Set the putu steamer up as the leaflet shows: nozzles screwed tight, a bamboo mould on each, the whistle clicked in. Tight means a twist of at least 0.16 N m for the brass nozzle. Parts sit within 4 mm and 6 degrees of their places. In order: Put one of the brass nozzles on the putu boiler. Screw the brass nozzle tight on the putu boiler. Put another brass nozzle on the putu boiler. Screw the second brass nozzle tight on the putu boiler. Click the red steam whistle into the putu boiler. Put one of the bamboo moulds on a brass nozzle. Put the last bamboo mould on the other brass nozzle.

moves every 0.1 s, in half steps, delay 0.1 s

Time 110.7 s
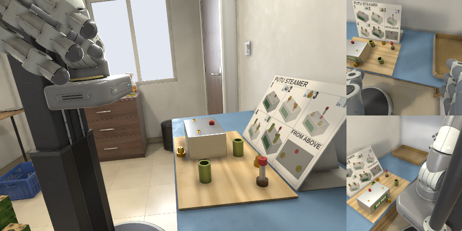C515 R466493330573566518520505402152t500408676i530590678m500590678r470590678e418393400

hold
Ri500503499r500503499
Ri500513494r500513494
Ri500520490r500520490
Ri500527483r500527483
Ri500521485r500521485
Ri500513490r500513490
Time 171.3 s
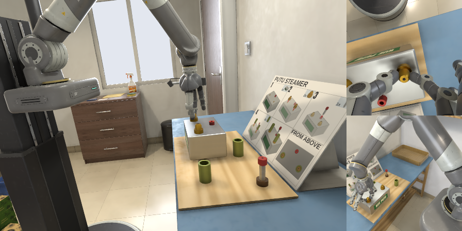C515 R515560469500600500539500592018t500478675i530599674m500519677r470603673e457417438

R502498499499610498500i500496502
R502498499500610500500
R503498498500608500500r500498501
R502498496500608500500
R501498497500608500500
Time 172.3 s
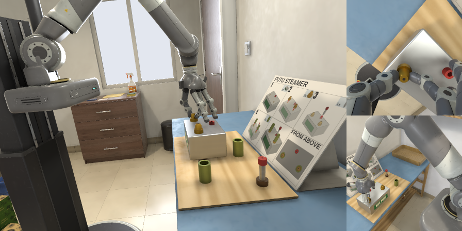C515 R515560469500600500556500417018t500478675i530595677m500519677r470600674e452416460

R498498497500608500500
R498498497498610501500
R496500498498610501500
R496500498500608500500
R496498498500608500500
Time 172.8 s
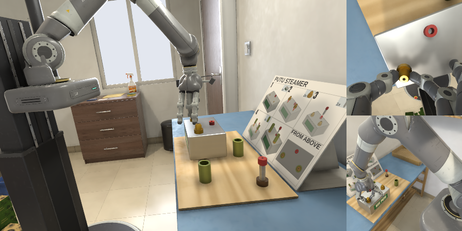C515 R515560468500600500455500411018t500478675i530595677m500519677r470600674e449418472

R497498499500608500500
R497500499498598501500
R497498499498584501500
R497498499500570500500
R497500499500560500500
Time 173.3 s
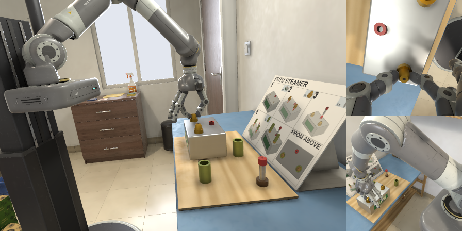C515 R515561469500600500401500483018t500478675i530595677m500519677r470600674e446423485

R499498498499540498500
R498500497499516498500
hold
hold
R499500494500504500500t500518493m500473488r500499500
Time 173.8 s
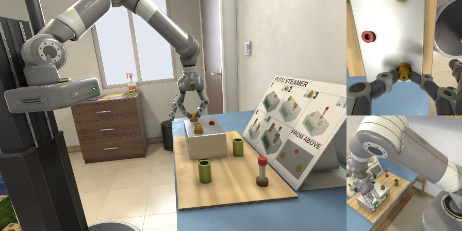C515 R515560469500600500400500506018t500478675i530595677m500519677r470600674e444425489

Rt500504499m500493498r500499500
Rt500499500m500501500r500501500
Rt500497500m500502500
Rt500497500m500503500
Rt500495500i500504498m500505500r500502498
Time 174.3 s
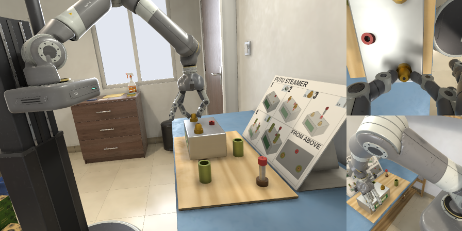C515 R515560468500600500400500508023t500475676i530595677m500522678r470601674e444425489

R498500501t500493500i500516491m500507500r500511493
Rt500495500i500519489r500514491
Ri500519488r500516489
R499496498i500514490r500513490
R501476495i500510492r500510492
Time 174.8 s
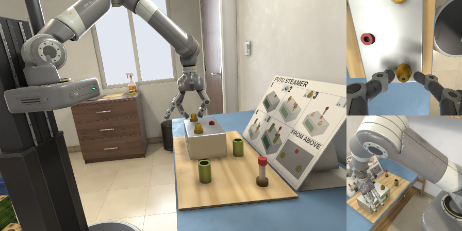C515 R515560468500600500400500508037t500469676i530618663m500529678r470618662e444425489

R503456485i500506495r500506495
R509458453i500504497
R519472417499500498500r500501499
R524482398495494496500
R524484395489484493500
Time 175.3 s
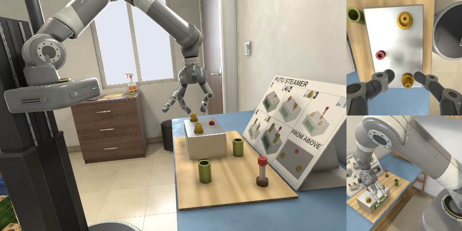C515 R518552455501600499400501507037t500469676i530624658m500529678r470624658e444421484

R523488396480472489500i500502498
R524494398472460484500i500502498r500502498
R524498398467452480500
R522500399465448479500
R521502409467450480500
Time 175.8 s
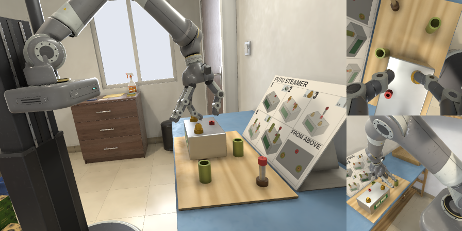C515 R525550426519596480405512470037t500469676i530623659m500529678r470623659e447418476

R521506418471454482500r500503497
R519508426474458483500i500503497
R515510435476464484500
R514510441479468484500
R517512441478466483500e517500411
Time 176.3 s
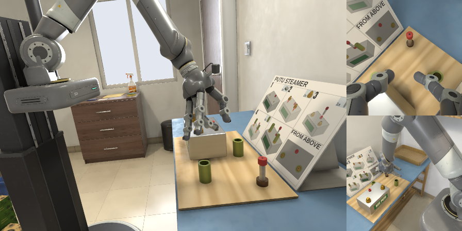C515 R531552402545584469430512430037t500469676i530622659m500529678r470622659e451413451

R523522433474462480500e531520415
R530534429472460477500e544540409
R530540433475464477500e550556419
R527544447481470479500e551566437
R521544469484478481500e547566458
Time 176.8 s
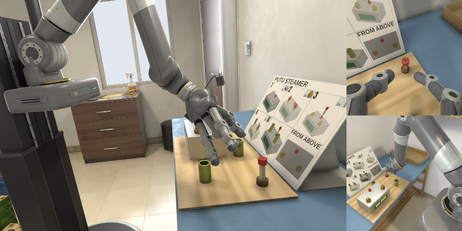C515 R539559385568567470456504410037t500469676i530622659m500529678r470622659e460420434

R517542485487484487500
R510526494492492491500
hold
hold
hold
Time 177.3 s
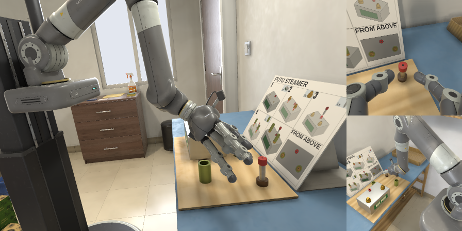C515 R542566382576558472466500406037t500469676i530622659m500529678r470622659e468432427

R514512496
R527524491
R532528488
R531526489
R524522493
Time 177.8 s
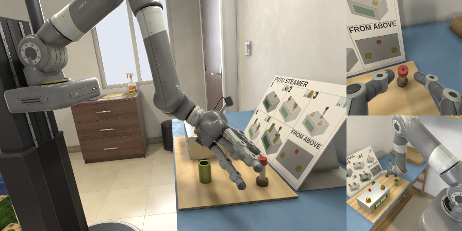C515 R548571380576558472465500406037t500469676i530622659m500529678r470622659e471437426

R518516494
R510508497
hold
hold
Rt500504500i500502498m500497500r500502498
Rt500505500m500496500
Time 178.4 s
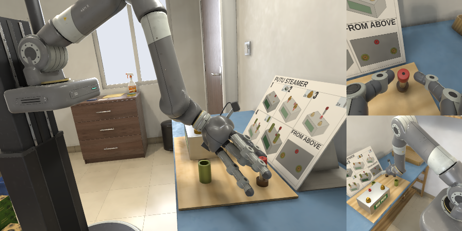C515 R551574379576558472465500406036t500469676i530622659m500529678r470622659e473442425

Rt500505500m500496500
Rt500505500i500503497m500496500r500503497
Rt500505500m500496500
Rt500505500m500496500
Rt500505500m500496500
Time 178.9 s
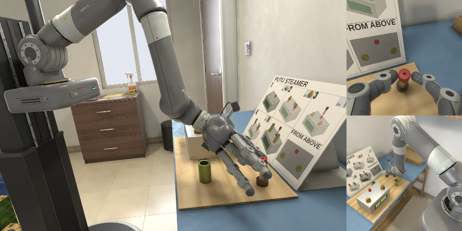C515 R551574379576558472465500406023t500476676i530621660m500523678r470621661e473442425

Rt500502500m500496500
Rt500504499i500503497m500494498r500503497
Rt500508497i500499500m500486495r500499500
R500496500t500513495i500495504m500480492r500496504
R500474500i500494505r500494505
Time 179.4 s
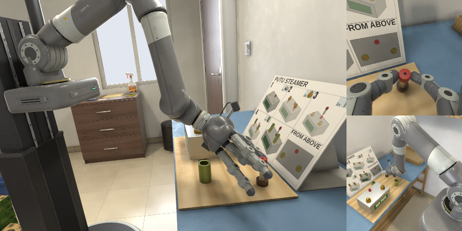C515 R551573379576558472465500406018t500479676i530616665m500520678r470617664e473441425

R499448503t500514495i500495504m500480492r500494504e477456509
R493430523500496500500i500496502r500494504e467438519
R484426549501488502500i500497502r500495504e459430522
R478432569500474500500t500513495i500497502r500493504
R475440580500460500500i500494504
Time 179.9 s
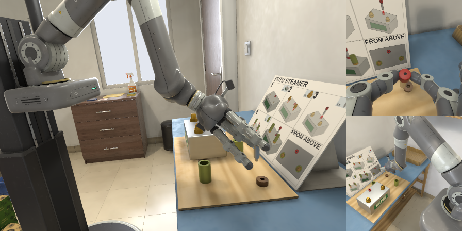C515 R549557386578558477472500404018t500479676i530609669m500520678r470609669e466429428

R474448585502452499500i500496503
R472454591502448499500i500498501r500495502e453454475
R471458593500448500500i500501499r500495503e459462485
R471462596501454502500r500494503e463466492
R470468599503468501500i500498501r500495502e466468513
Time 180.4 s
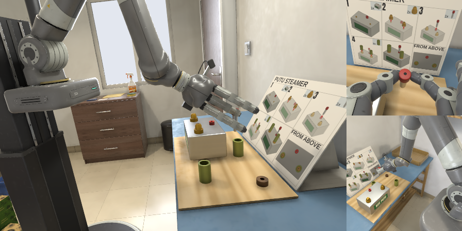C515 R541544412580558512516499401018t500479676i530605672m500520678r470600674e453414424

R471472601503482501500e470470532
R472478602i500496502r500498501e471472542
R472484598e476478546
R474496585i500497501
R479506570i500497501
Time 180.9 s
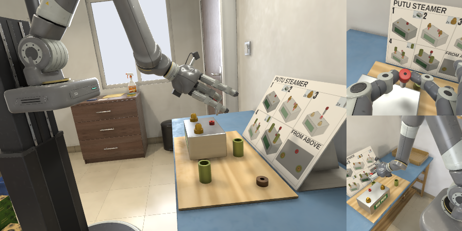C515 R532538439578558522527500404018t500479676i530601674m500520678r470595676e444406433

R487520549i500496502
R492526530i500496502
R496518514
hold
hold
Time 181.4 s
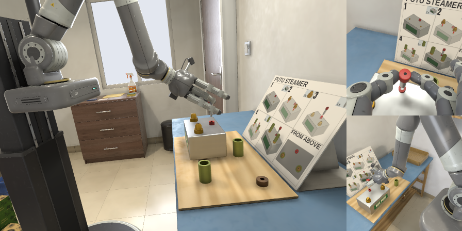C515 R530542449578558522527500404018t500479676i530596676m500520678r470595677e446407439

hold
R499516503495500499500
R499530505491500496500
R500530504494500497500
R500522500
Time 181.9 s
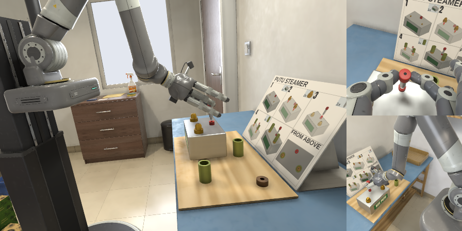C515 R529546450579558520528496404018t500479676i530596676m500520678r470595677e449410441

R497512499
hold
hold
R500500500
Rt500515494m500476490r500501499
R500506500t500522490m500467484
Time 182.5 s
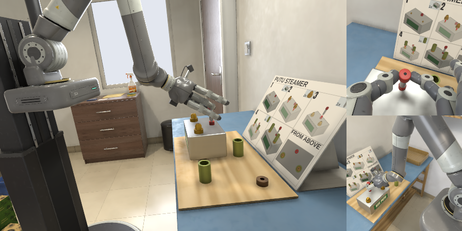C515 R529549450579558520527496404018t500479676i530596676m500520678r470595677e452413442

R500514500i500499500m500466483
R500514500t500523490r500499500e511512507
R500512500t500522490
R497516499
R499518498
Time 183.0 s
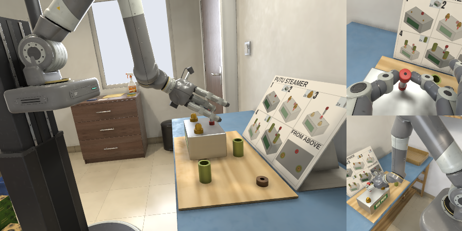C515 R529551450580557520528495404017t500480675i530595676m500520677r470594676e455415442

R499518498
hold
R499508498
R499502498
R499496498
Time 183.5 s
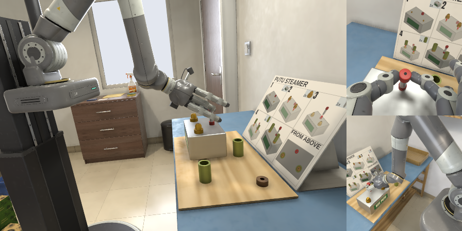C515 R530551450580557520528495404017t500480675i530595676m500520677r470594676e454415442

R499492498
R499492498
hold
R499492498
hold
Rt500517493m500474489
R499496498t500506498m500491497
R499498498502502499500t500499500m500501500
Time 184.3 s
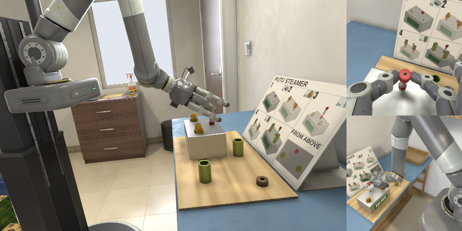C515 R530550450579558520528496404017t500480675i530595676m500520677r470594676e453414442

R499500498503502501500t500498500m500502500
Rt500498500m500503500
Rt500497500m500504500
Rt500490500i500514492m500507500r500514493
Rt500490500i500517491m500506500r500520489
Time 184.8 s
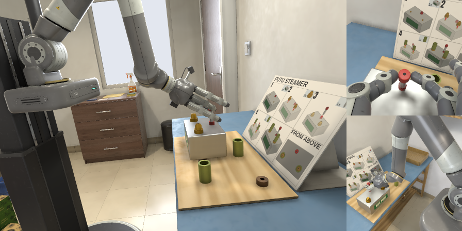C515 R530550450579558520527497404026t500475676i530595676m500524678r470595676e454414442

Rt500493500i500517490m500505500r500517490
Rt500498500i500514490r500515490
R497502502i500513490r500511492
Rr500509493
R500500500
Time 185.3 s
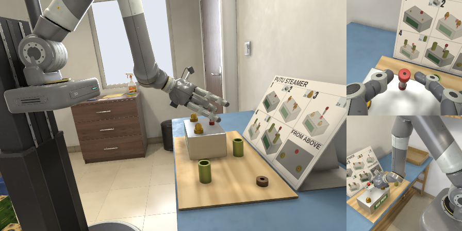C515 R529551450579558520527497404040t500467676i530621660m500530678r470621660e454414442

Ri500502498
Rr500501499
R494486497t500494500i500501499m500506500
R483462491499502503500
R494448474499510510500e441450509
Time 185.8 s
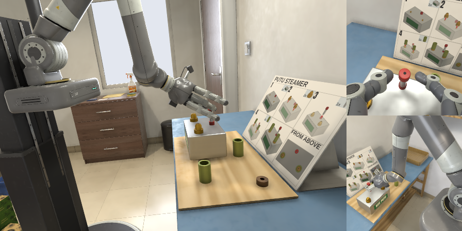C515 R528548449579558520527497404045t500465676i530624657m500533678r470624657e452413442

R518446448498518520500e435450508
R543466431497524527500e453468495
R556504421499532533500e496498489
R558542429498534536500
R549574450501534537500
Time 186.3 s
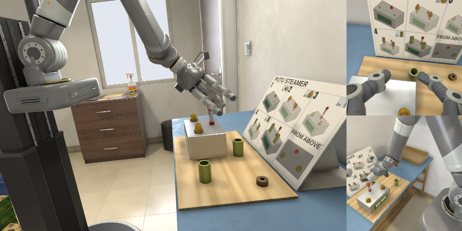C515 R537542432566575503505500400052t500461676i530625657m500536678r470625657e441404441

R536588470503532533500
R523584484502528527500
R516572491503520521500
R511558498502514515500
R505540497501510509500
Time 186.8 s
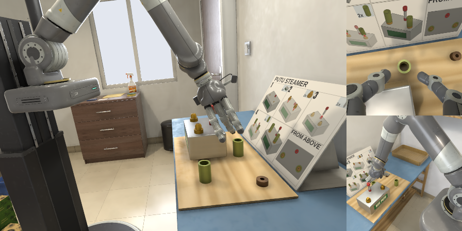C515 R544564425543590491479500402052t500461676i530625657m500536678r470625657e459419438

R503518501
hold
hold
hold
hold
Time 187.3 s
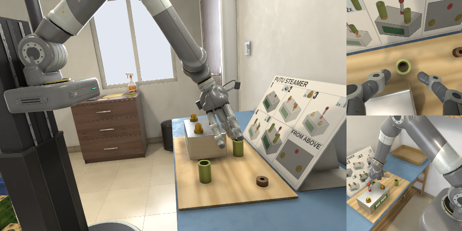C515 R545568425540591490477500403052t500461676i530625657m500536678r470625657e462423440

hold
R500498500
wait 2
R508516498
R514534496
R516542495
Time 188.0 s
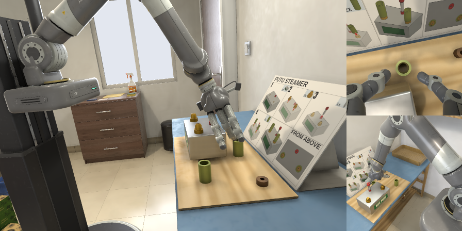C515 R546571425540591490477500403052t500461676i530625657m500536678r470625657e463424440

R517540497
R512532497
R508524498
R505512497
R502504499
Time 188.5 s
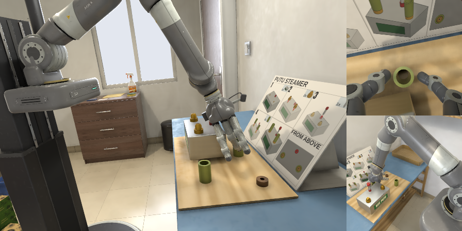C515 R549580424540591490477500403052t500461676i530625657m500536678r470625657e469433439

hold
hold
Rt500504500m500496500
Rt500505500m500495500
Rt500505500
Rt500505500m500495500
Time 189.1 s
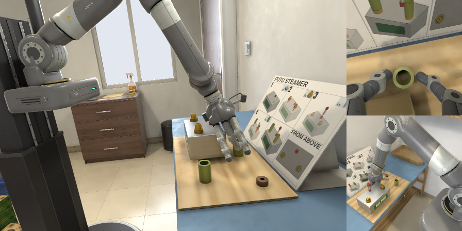C515 R549580424540591490477500403043t500465676i530625657m500532678r470625657e469433440

Rt500505500m500495500
Rt500505500
Rt500505500m500496500
Rt500501500m500495500
Rt500502499m500497499r500499500
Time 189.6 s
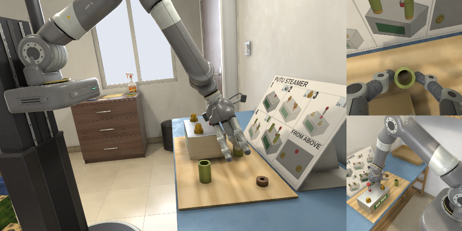C515 R549580424540591490477500403034t500470676i530625657m500528678r470625657e469433440

Rt500505498i500495504m500492497r500496503
Rt500509497i500493506m500488496r500493506
Ri500492506r500492506
R500494500t500509498i500492506m500488497r500492506
R500474500i500492506r500492506
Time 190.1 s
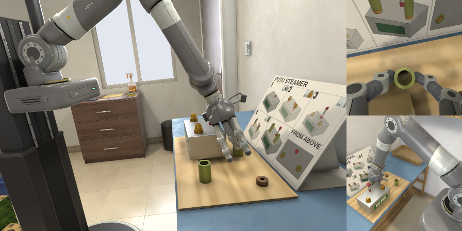C515 R549579424540591490477500403032t500471675i530616664m500526678r470615664e469433440

R497448499501498502500i500492505r500492505
R497424499501496502500i500492505m500487496r500492505
R496410500500496500500i500492505r500492505
R491402501500494500500i500492505r500492505e443434471
R484398505500492500500i500492504r500492504
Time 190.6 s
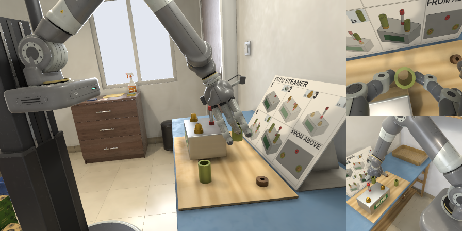C515 R548561424540591491479500402032t500472676i530605671m500527678r470605671e461422436

R476396503500492500500i500491504r500492504
R465402507501490502500
R444418512501490502500
R426438513501492502500
R415472517501492502500
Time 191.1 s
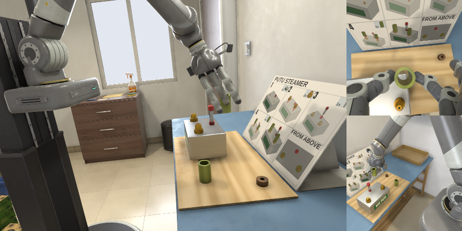C515 R537536426541591495488500401032t500472676i530595675m500527678r470596676e441404431

R413506518501492502500
R426530516501494502500
R442540511501496502500
R460540507
R475534505500498500500
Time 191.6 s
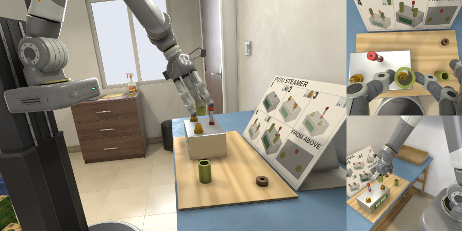C515 R517540430541591497493500400032t500472676i530595676m500527678r470595676e430397432

R488520503
R496504500
hold
hold
R501516502
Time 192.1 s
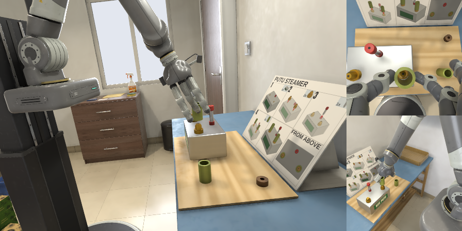C515 R515543431541591498494500400032t500472676i530595676m500527678r470595676e432398434

R500530500
R500534500
R500530500
R498524501
R500518500
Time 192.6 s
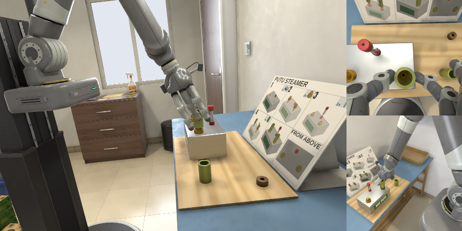C515 R515551431541591498494500400032t500472676i530595676m500527678r470595676e438401435

hold
R500502500
hold
hold
Rt500506498m500490497r500499500
R500500500501502502500t500502499m500497499
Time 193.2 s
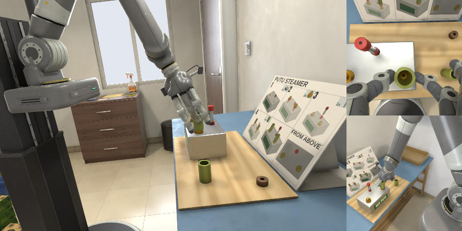C515 R515553431541591498494500400032t500472676i530595676m500527678r470595676e440403436

Rt500499500m500501500r500501500
Rt500498500m500502500r500501500
Rt500497500m500503500
Rt500496500m500504500
Rt500492500i500513493m500507500r500514492
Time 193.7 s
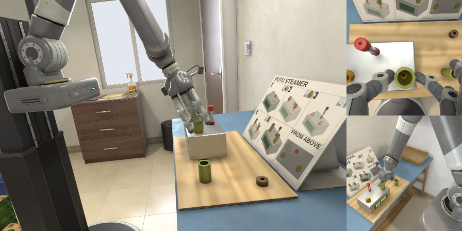C515 R515553431541591498493501400036t500469676i530595676m500529678r470596676e440403436

Ri500520489r500517491
Rr500516490
R497496499i500516489r500515489
R493474500i500511492m500501500r500512490
R486454496i500508493r500509493
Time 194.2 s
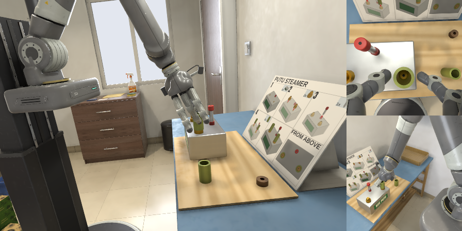C515 R515552431541591498493501400051t500462676i530616664m500536678r470615665e439403436

R475454477i500504497r500505496
R468466458502500499500i500502498
R466484441503504494500
R461508421507512484500
R462530416508518474500
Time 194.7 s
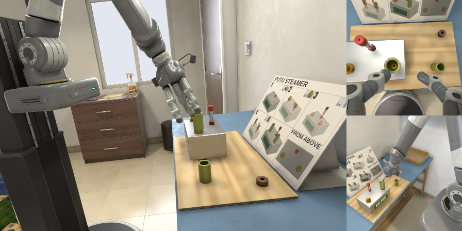C515 R508543422543590498492501400052t500461676i530624657m500536678r470625657e427396428

R471544422505520469500
R478552432501520469500e553542441
R486560441495522473500e573560439
R491566445489522474500
R500568456484518477500
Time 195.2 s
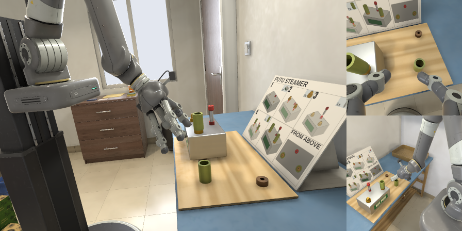C515 R501556400565575489473509404052t500461676i530624657m500536678r470625657e441410408

R507566468483514482500
R510560478485512486500
R512550486487508489500
R509532495491504493500
R504514500
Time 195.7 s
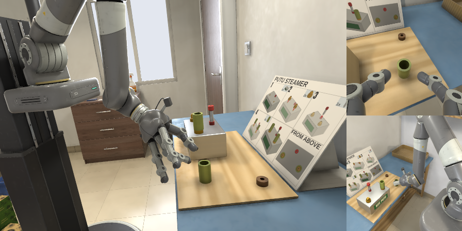C515 R503571393573563473465501406052t500461676i530624657m500536678r470625657e457428401

hold
hold
R503502501
R514512496
R523522491
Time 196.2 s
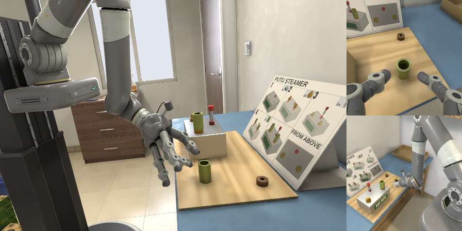C515 R504573393573562472464500407052t500461676i530624657m500536678r470625657e460433401

R528528488
R529528490
R524524490
R517518493
R510508497
